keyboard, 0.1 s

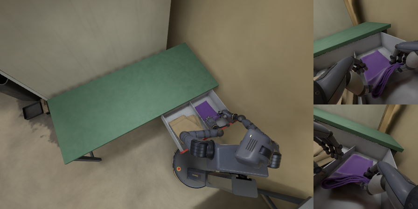R 680 1446 469, -39 92 -3, -47 -17 86, 6, tips 16 35 125, 21 57 126, 4 56 125, -13 50 122, -27 51 109. L 582 1417 406, 25 92 29, 48 15 -87, 46, tips 15 -16 124, 21 -77 125, 4 -77 125, -13 -78 121, -28 -80 109. Base. Camera 2183, 1 92 38, 100 -1 0

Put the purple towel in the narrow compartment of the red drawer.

R> d1 f2 s1 l1 x6 L> a1 r12 s1 k1 z6
